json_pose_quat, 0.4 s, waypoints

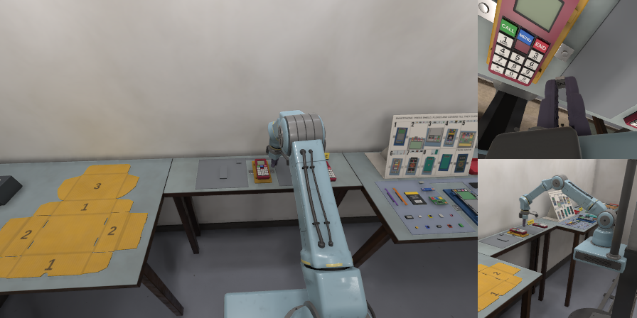R 696 -17 868, 0 0 -100, 69 -73 0, 9. Camera 23 181 1536, 73 -4 -68, -5 -100 0
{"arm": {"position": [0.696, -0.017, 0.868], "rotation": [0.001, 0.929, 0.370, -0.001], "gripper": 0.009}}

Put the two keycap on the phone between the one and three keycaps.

{"arm": {"position": [0.699, 0.027, 0.861], "rotation": [0.000, 0.747, 0.665, -0.001], "gripper": 0.007}}
